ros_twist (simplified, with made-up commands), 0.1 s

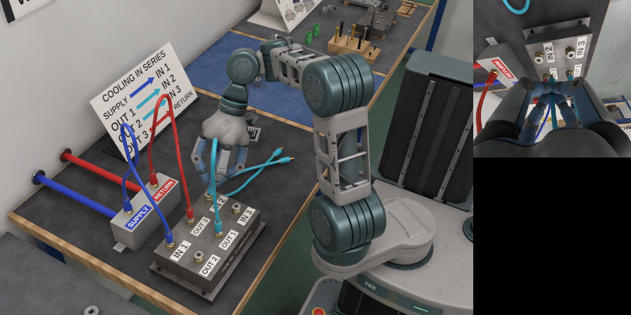R 177 -407 1027, 46 -3 -89, 73 58 36, 7, tips 0 -11 156, 11 0 156, 0 15 157, -15 0 157. Base. Camera 836 32 1833, -63 -36 -69, -50 87 0

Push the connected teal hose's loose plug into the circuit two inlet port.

twist: {linear: {x: -0.048, y: -0.063, z: 0.017}, angular: {x: -0.05, y: 0.52, z: -0.49}}
gripper: {position: 0.000}
thumb: {thumb_x: 0.000, thumb_y: 0.000, thumb_z: 0.000}
index: {index_x: 0.000, index_y: 0.000, index_z: 0.000}
middle: {middle_x: 0.000, middle_y: 0.000, middle_z: 0.000}
ring: {ring_x: 0.000, ring_y: 0.000, ring_z: 0.000}
cmd_vel: {linear: {x: 0.000, y: 0.000}, angular: {z: 0.00}}
